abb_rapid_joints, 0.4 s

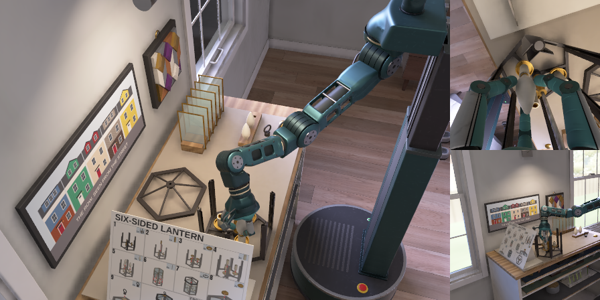R joints -53 63 40 37 -96 105, 390 505 976, 2 -4 -100, 70 -72 5, 33, tips 0 -24 153, 23 13 152, -21 12 152. Torso joints 672. Base. Camera 174 1265 2116, 23 -66 -71, -95 -30 -3
MoveAbsJ [-52.7,63.4,39.6,37.1,-95.8,105.2], vmax, fine, tool0;
g_MoveTo 33.3;
Set_thumb [0.0,-24.1,152.6];
Set_index [22.7,13.1,152.5];
Set_middle [-21.3,12.3,152.3];
Set_torso [672.5];
Set_base [0.0,0.0,0.0];

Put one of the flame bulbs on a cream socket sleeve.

MoveAbsJ [-52.9,59.9,47.1,35.1,-93.2,115.1], vmax, fine, tool0;
g_MoveTo 15.6;
Set_thumb [0.0,-17.2,150.1];
Set_index [14.2,8.4,148.7];
Set_middle [-12.9,7.1,148.8];
